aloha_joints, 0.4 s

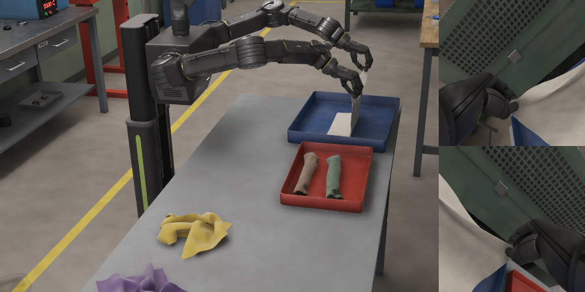R joints 109 9 -114 77 58 -62 88, 670 6 996, 27 -2 -96, 96 -8 27, 0, tips 13 37 102, 17 50 104, 3 49 105, -11 45 102, -23 46 92. L joints 107 44 -106 87 62 -47 54, 687 213 1020, 28 -2 -96, -96 7 -28, 0, tips 13 -36 102, 17 -48 105, 3 -46 104, -10 -43 102, -24 -45 92. Torso joints 658. Base. Camera 826 -2017 1757, -28 86 -43, 96 28 -5
[1.859, 0.766, -1.855, 1.510, 1.075, -0.817, 0.940, 0.00, 0.013, -0.036, 0.102, 0.017, -0.048, 0.105, 0.003, -0.046, 0.104, -0.010, -0.043, 0.102, -0.024, -0.045, 0.092, 1.900, 0.157, -1.991, 1.350, 1.009, -1.077, 1.537, 0.00, 0.013, 0.037, 0.102, 0.017, 0.050, 0.104, 0.003, 0.049, 0.105, -0.011, 0.045, 0.102, -0.023, 0.046, 0.092, 0.658, 0.000, 0.000, 0.000]

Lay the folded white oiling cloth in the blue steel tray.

[1.880, 0.809, -1.854, 1.597, 1.127, -0.895, 0.929, 0.00, 0.015, -0.047, 0.097, 0.017, -0.038, 0.101, 0.004, -0.045, 0.103, -0.010, -0.044, 0.102, -0.024, -0.045, 0.092, 1.913, 0.188, -1.969, 1.440, 1.061, -1.129, 1.542, 0.00, 0.014, 0.047, 0.098, 0.017, 0.042, 0.102, 0.003, 0.046, 0.103, -0.011, 0.045, 0.102, -0.023, 0.046, 0.092, 0.658, 0.000, 0.000, 0.000]
